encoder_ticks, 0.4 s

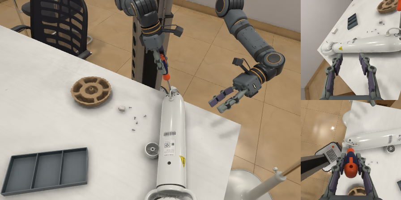R joints -15 -6 129 14 -103 126, 373 -129 208, 19 33 -92, 83 -55 -3, 30. L joints 23 -2 61 60 -76 54, 575 1 177, 17 -86 -48, -84 12 -52, 50. Torso joints 847. Camera 916 -405 683, -61 27 -74, 32 95 9
1877,1980,3516,2212,877,3487,30,2315,2022,2742,2728,1179,2665,50,847

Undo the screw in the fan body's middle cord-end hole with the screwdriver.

1877,1995,3517,2226,880,3920,1,2314,2022,2742,2728,1179,2666,50,848
